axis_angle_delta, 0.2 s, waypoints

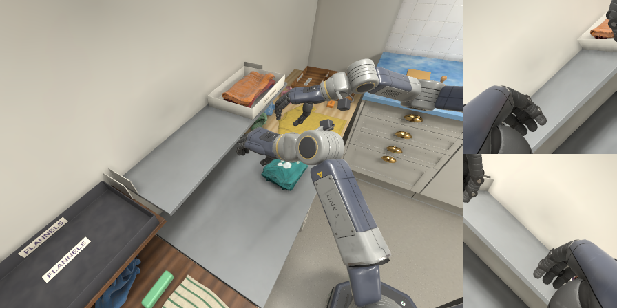R 658 -95 509, 33 8 -94, 91 24 34, 44, tips 15 17 125, 21 76 126, 4 76 125, -12 77 122, -28 79 110. L 672 96 508, 33 -9 -94, -91 24 -34, 40, tips 15 -19 125, 21 -74 126, 4 -74 125, -12 -75 122, -28 -78 110. Base. Camera 457 499 978, 42 -56 -71, -84 -53 -8

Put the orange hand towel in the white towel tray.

right position: 0.0 -0.1 0.0; rotation: 0.98 0.18 -0.09 0.1; gripper: 4.4; thumb: 0.0 0.0 0.0; index: 0.0 -0.1 -0.1; middle: 0.0 0.0 0.0; ring: 0.0 -0.1 0.0; little: 0.0 0.0 0.0
left position: 0.0 -0.1 0.0; rotation: 0.99 0.09 0.13 0.2; gripper: 4.0; thumb: 0.0 0.1 -0.1; index: 0.0 -0.1 0.0; middle: 0.0 0.0 0.0; ring: 0.0 -0.1 0.0; little: 0.0 0.0 0.0
base: -1.7 3.0 0.0
